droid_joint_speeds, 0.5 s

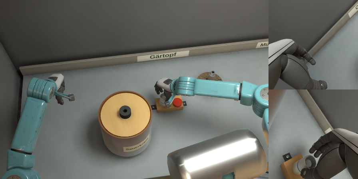R joints 98 14 -100 81 59 -53 54, 610 11 94, 0 0 -100, 90 43 0, 41, tips 15 21 124, 21 76 125, 4 76 125. L joints 96 71 -65 94 78 -75 18, 571 414 266, 0 0 -100, -100 9 0, 30, tips 16 -16 124, 16 -77 126, 6 -44 74. Torso joints 227. Base. Camera -90 213 1267, 54 -6 -84, -14 -99 -2

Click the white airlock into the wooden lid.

[-0.09, -0.02, -0.02, -0.05, -0.08, 0.06, 0.02, 0.72, 0.000, 0.006, 0.000, 0.000, -0.017, 0.001, 0.000, -0.015, 0.000, 0.00, 0.00, 0.00, 0.00, 0.00, 0.00, 0.00, 0.69, 0.000, 0.000, 0.000, 0.000, 0.000, 0.000, 0.000, 0.000, 0.000, 0.000, 0.000, 0.000, 0.000]
